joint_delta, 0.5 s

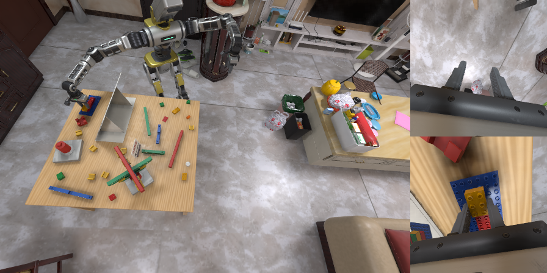R joints 129 115 -128 58 -102 81 -12, 137 -729 45, 0 0 -100, -62 -78 0, 31. L joints 121 40 -113 72 113 -95 89, 520 280 328, 0 0 -100, -87 50 0, 47. Torso joints 372. Base. Camera 1235 -517 1174, -34 34 -88, 54 83 12

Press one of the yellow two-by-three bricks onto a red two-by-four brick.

R518494464482510482495469 L500498500498500499501500 B500500500
